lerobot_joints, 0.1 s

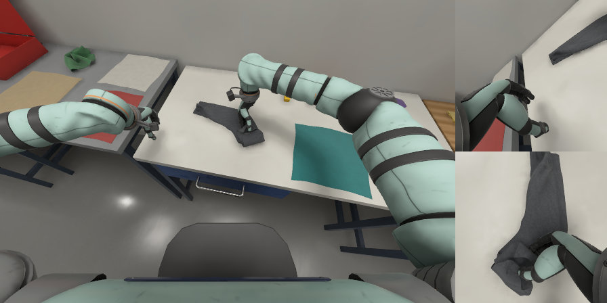R joints 86 31 -72 68 123 -111 70, 517 -74 852, -66 -24 -71, 67 24 -71, 26, tips 13 20 105, 18 59 105, 4 59 105. L joints 61 78 -55 131 74 -91 105, 475 243 903, 0 0 -100, -100 -10 0, 50, tips 13 -8 104, 18 -71 105, 4 -71 105. Torso joints 202. Base. Head 0 50. Camera 159 1 1306, 50 0 -87, 0 -100 0
{"right_j1.pos": 86.3, "right_j2.pos": 31.0, "right_j3.pos": -72.1, "right_j4.pos": 68.0, "right_j5.pos": 122.6, "right_j6.pos": -111.1, "right_j7.pos": 70.1, "right_grip.pos": 32, "right_thumb_x.pos": 12.6, "right_thumb_y.pos": 20.3, "right_thumb_z.pos": 104.8, "right_index_x.pos": 17.8, "right_index_y.pos": 58.8, "right_index_z.pos": 105.3, "right_middle_x.pos": 3.5, "right_middle_y.pos": 58.9, "right_middle_z.pos": 105.1, "left_j1.pos": 61.5, "left_j2.pos": 77.9, "left_j3.pos": -55.3, "left_j4.pos": 131.3, "left_j5.pos": 74.3, "left_j6.pos": -91.3, "left_j7.pos": 105.4, "left_grip.pos": 62, "left_thumb_x.pos": 12.6, "left_thumb_y.pos": -8.0, "left_thumb_z.pos": 104.4, "left_index_x.pos": 17.6, "left_index_y.pos": -70.6, "left_index_z.pos": 105.4, "left_middle_x.pos": 3.6, "left_middle_y.pos": -70.5, "left_middle_z.pos": 105.2, "t1.pos": 202.5, "forward.pos": 0.0, "left.pos": 0.0, "turn_left.pos": 0.0, "pan.pos": 0.0, "tilt.pos": 50.0}

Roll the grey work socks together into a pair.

{"right_j1.pos": 86.5, "right_j2.pos": 31.0, "right_j3.pos": -72.1, "right_j4.pos": 67.9, "right_j5.pos": 122.8, "right_j6.pos": -111.2, "right_j7.pos": 70.1, "right_grip.pos": 38, "right_thumb_x.pos": 12.7, "right_thumb_y.pos": 18.0, "right_thumb_z.pos": 104.8, "right_index_x.pos": 17.8, "right_index_y.pos": 61.0, "right_index_z.pos": 105.2, "right_middle_x.pos": 3.5, "right_middle_y.pos": 61.1, "right_middle_z.pos": 105.1, "left_j1.pos": 61.5, "left_j2.pos": 77.9, "left_j3.pos": -55.3, "left_j4.pos": 131.3, "left_j5.pos": 74.3, "left_j6.pos": -91.3, "left_j7.pos": 105.4, "left_grip.pos": 63, "left_thumb_x.pos": 12.6, "left_thumb_y.pos": -7.8, "left_thumb_z.pos": 104.4, "left_index_x.pos": 17.7, "left_index_y.pos": -71.4, "left_index_z.pos": 105.1, "left_middle_x.pos": 3.6, "left_middle_y.pos": -71.2, "left_middle_z.pos": 105.2, "t1.pos": 202.5, "forward.pos": 0.2, "left.pos": 0.2, "turn_left.pos": 0.0, "pan.pos": 0.0, "tilt.pos": 50.0}
